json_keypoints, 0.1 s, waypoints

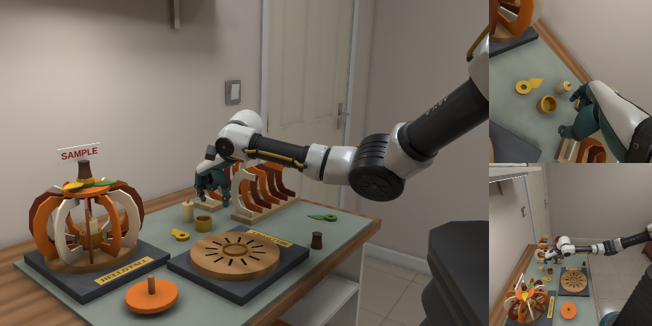R 516 -587 81, -7 -13 -99, 91 -42 -1, 37, tips 15 11 124, 15 82 125, 6 43 74, -10 40 66, -22 39 60. Base. Camera 279 320 422, 17 -95 -25, -98 -17 1
{"arm": {"points": [524.8, -571.3, 199.8, 490.3, -575.1, 81.4, 542.1, -599.0, 80.9], "thumb": [14.7, 10.9, 124.4], "index": [15.2, 82.3, 125.1], "middle": [6.1, 43.5, 74.3], "ring": [-9.6, 40.0, 65.8], "little": [-21.6, 39.2, 59.5]}, "base": [0.0, 0.0, 0.000]}

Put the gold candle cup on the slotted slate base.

{"arm": {"points": [523.9, -565.0, 202.7, 491.2, -567.3, 83.8, 545.1, -586.2, 83.1], "thumb": [14.8, 10.7, 124.4], "index": [15.2, 82.5, 125.1], "middle": [6.1, 43.5, 74.4], "ring": [-9.6, 40.0, 65.9], "little": [-20.7, 39.1, 59.1]}, "base": [-0.2, -0.3, 0.000]}
